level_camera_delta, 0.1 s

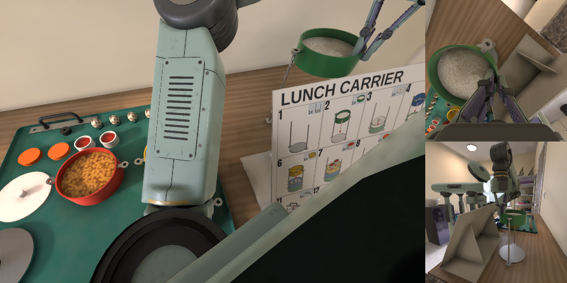R 304 194 361, 0 100 0, 76 0 -65, 7. Base. Head -33 55. Camera 437, 0 82 57, 100 0 0

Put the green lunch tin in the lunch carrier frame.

R500505500500500501493 B500500500
